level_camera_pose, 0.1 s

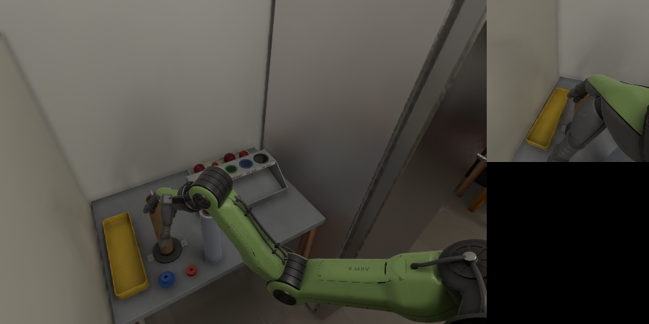R -198 540 402, -42 87 -27, -49 3 87, 96, tips 15 -12 123, 24 106 124, 7 106 125, -10 41 66. Base. Camera 813, 1 64 77, 100 -2 0
R450635350458587473451503587096t500500500i500500500m500500500r500500500 B500500500

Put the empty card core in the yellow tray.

R452633352457586474453503588082t500511501i500488501m500487500
